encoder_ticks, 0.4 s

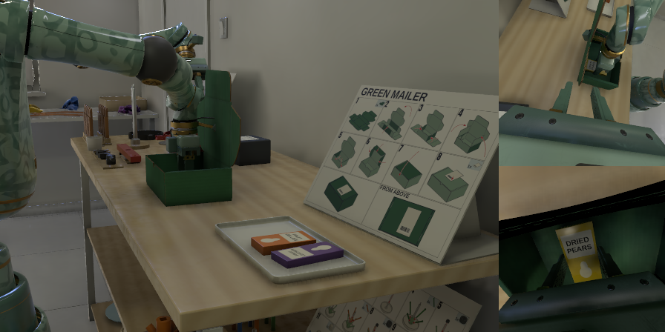R joints 89 -1 -106 67 111 -85 94, 504 36 21, 1 0 -100, 0 -100 0, 55. L joints 85 46 -69 77 142 -95 -31, 574 203 219, 1 -65 -76, -100 -4 2, 35. Torso joints 304. Base. Camera 150 -1299 332, 36 91 -19, 93 -37 0
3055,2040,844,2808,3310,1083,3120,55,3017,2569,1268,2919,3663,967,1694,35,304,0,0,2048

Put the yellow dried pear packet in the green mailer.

3074,2047,849,2827,3327,1068,3134,66,3017,2569,1268,2920,3663,967,1695,35,304,0,0,2048
